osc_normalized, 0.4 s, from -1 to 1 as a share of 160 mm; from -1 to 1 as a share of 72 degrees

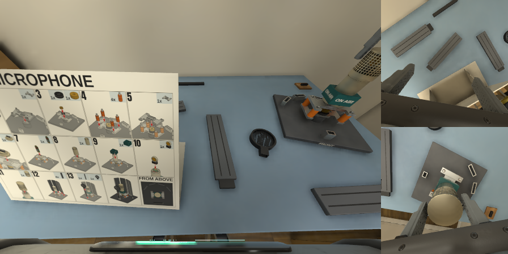R 451 -472 230, -4 9 -99, 91 42 0, 63. L 464 197 361, 18 -18 -97, -71 -70 0, 110. Base. Head 0 50. Camera 117 0 364, 64 0 -77, 0 -100 0

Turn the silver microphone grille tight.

[-0.003, -0.004, -0.002, -0.062, -0.032, 0.162, 0.11, 0.000, 0.000, 0.000, 0.000, 0.000, 0.000, -1.00, 0.000, 0.000, 0.000, 0.000, 0.000]
